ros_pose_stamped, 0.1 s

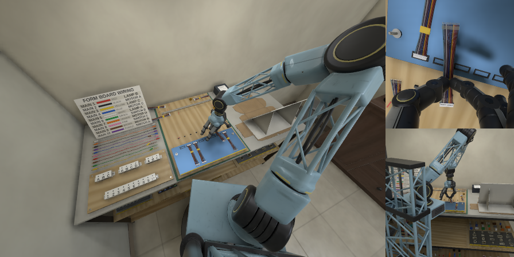R 571 114 78, 3 -1 -100, -67 74 -3, 0, tips 0 -12 176, 30 95 176, 0 8 178, -30 97 176. Base. Head 7 54. Camera 13 212 827, 59 7 -81, 12 -99 0
pose: {position: {x: 0.5710, y: 0.1138, z: 0.0782}, orientation: {x: -0.359, y: 0.933, z: -0.010, w: 0.010}}
gripper: {position: 0.0000}
thumb: {thumb_x: 0.0000, thumb_y: -0.0116, thumb_z: 0.1758}
index: {index_x: 0.0303, index_y: 0.0950, index_z: 0.1762}
middle: {middle_x: 0.0000, middle_y: 0.0084, middle_z: 0.1783}
ring: {ring_x: -0.0303, ring_y: 0.0973, ring_z: 0.1757}
base: {forward: 0.0000, left: 0.0000, turn_left: 0.000}
head: {pan: 0.118, tilt: 0.938}

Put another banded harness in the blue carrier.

pose: {position: {x: 0.5334, y: 0.0741, z: 0.0751}, orientation: {x: -0.306, y: 0.952, z: -0.010, w: 0.006}}
thumb: {thumb_x: 0.0000, thumb_y: 0.0002, thumb_z: 0.1707}
index: {index_x: 0.0303, index_y: 0.0947, index_z: 0.1764}
middle: {middle_x: 0.0000, middle_y: -0.0093, middle_z: 0.1699}
ring: {ring_x: -0.0303, ring_y: 0.0969, ring_z: 0.1759}
base: {forward: 0.0001, left: 0.0000, turn_left: 0.000}
